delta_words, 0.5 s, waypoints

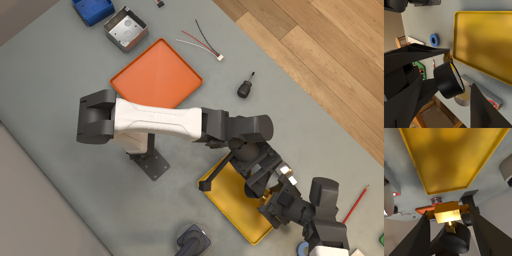R 199 1064 42, -64 66 40, -57 -6 -82, 59. L 155 1016 79, 56 67 -49, -32 72 62, 73. Camera 1970, 0 98 22, 100 0 0

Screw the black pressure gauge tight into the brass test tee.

R right 0 tipaway 0 close 10 L down 1 tipnear 22 ccw 26 tipleft 19
